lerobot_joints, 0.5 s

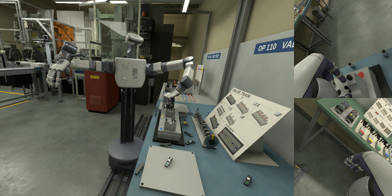R joints 95 75 -74 106 -110 84 -133, 545 -420 1103, 0 0 -100, 95 -30 0, 96, tips 15 -12 123, 21 106 124, 4 106 125, -13 107 122, -28 104 102. L joints -63 126 43 96 148 -55 -87, 495 245 943, -1 -4 -100, 11 99 -4, 13, tips 15 -27 124, 15 -67 126, 6 -43 72, -10 -40 64, -22 -39 58. Torso joints 678. Base. Camera 1374 -114 1270, -94 21 -28, 20 98 7
{"right_j1.pos": 94.6, "right_j2.pos": 75.2, "right_j3.pos": -74.5, "right_j4.pos": 106.3, "right_j5.pos": -110.5, "right_j6.pos": 83.6, "right_j7.pos": -133.4, "right_grip.pos": 100, "right_thumb_x.pos": 14.9, "right_thumb_y.pos": -12.0, "right_thumb_z.pos": 123.1, "right_index_x.pos": 21.1, "right_index_y.pos": 105.7, "right_index_z.pos": 124.2, "right_middle_x.pos": 4.0, "right_middle_y.pos": 106.3, "right_middle_z.pos": 125.3, "right_ring_x.pos": -12.5, "right_ring_y.pos": 106.7, "right_ring_z.pos": 121.6, "right_little_x.pos": -28.1, "right_little_y.pos": 104.4, "right_little_z.pos": 102.2, "left_j1.pos": -62.7, "left_j2.pos": 125.7, "left_j3.pos": 43.4, "left_j4.pos": 95.8, "left_j5.pos": 148.3, "left_j6.pos": -55.3, "left_j7.pos": -87.0, "left_grip.pos": 13, "left_thumb_x.pos": 14.7, "left_thumb_y.pos": -27.2, "left_thumb_z.pos": 124.0, "left_index_x.pos": 15.2, "left_index_y.pos": -66.6, "left_index_z.pos": 125.6, "left_middle_x.pos": 6.2, "left_middle_y.pos": -43.2, "left_middle_z.pos": 71.6, "left_ring_x.pos": -9.8, "left_ring_y.pos": -40.3, "left_ring_z.pos": 64.5, "left_little_x.pos": -21.7, "left_little_y.pos": -39.3, "left_little_z.pos": 57.9, "t1.pos": 678.5, "forward.pos": 0.0, "left.pos": 0.0, "turn_left.pos": 0.0}

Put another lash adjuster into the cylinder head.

{"right_j1.pos": 94.7, "right_j2.pos": 75.1, "right_j3.pos": -74.4, "right_j4.pos": 106.3, "right_j5.pos": -110.4, "right_j6.pos": 83.7, "right_j7.pos": -133.4, "right_grip.pos": 100, "right_thumb_x.pos": 14.9, "right_thumb_y.pos": -12.0, "right_thumb_z.pos": 123.1, "right_index_x.pos": 21.1, "right_index_y.pos": 105.6, "right_index_z.pos": 124.3, "right_middle_x.pos": 3.9, "right_middle_y.pos": 106.3, "right_middle_z.pos": 125.3, "right_ring_x.pos": -12.6, "right_ring_y.pos": 106.7, "right_ring_z.pos": 121.6, "right_little_x.pos": -28.2, "right_little_y.pos": 104.3, "right_little_z.pos": 102.2, "left_j1.pos": -52.2, "left_j2.pos": 125.6, "left_j3.pos": 43.0, "left_j4.pos": 96.2, "left_j5.pos": 150.5, "left_j6.pos": -62.8, "left_j7.pos": -81.7, "left_grip.pos": 13, "left_thumb_x.pos": 14.8, "left_thumb_y.pos": -26.9, "left_thumb_z.pos": 124.1, "left_index_x.pos": 15.1, "left_index_y.pos": -66.7, "left_index_z.pos": 125.5, "left_middle_x.pos": 6.5, "left_middle_y.pos": -43.2, "left_middle_z.pos": 74.2, "left_ring_x.pos": -9.8, "left_ring_y.pos": -40.3, "left_ring_z.pos": 65.1, "left_little_x.pos": -20.7, "left_little_y.pos": -39.3, "left_little_z.pos": 59.9, "t1.pos": 677.5, "forward.pos": -0.1, "left.pos": 0.0, "turn_left.pos": 0.0}
